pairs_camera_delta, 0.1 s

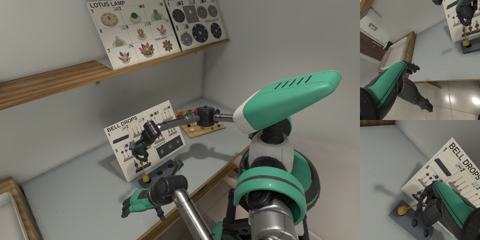R -184 195 1021, 11 87 48, -79 -21 57, 0, tips 18 37 106, 19 52 108, 7 44 68, -10 41 60, -21 40 54. L -113 307 707, 0 83 56, 95 17 -26, 96, tips 15 12 123, 21 -106 124, 4 -106 125, -13 -107 122, -28 -104 102. Base. Camera 883, 0 -83 -56

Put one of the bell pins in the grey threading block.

R: position x=+1 y=+1 z=+0 grip=+1 thumb thumb_x=+0 thumb_y=+2 thumb_z=-1 index index_x=+0 index_y=-3 index_z=-1 middle middle_x=+0 middle_y=+0 middle_z=+0 ring ring_x=+0 ring_y=+0 ring_z=+0 little little_x=+1 little_y=+0 little_z=+0 | L: position x=+0 y=+0 z=+0
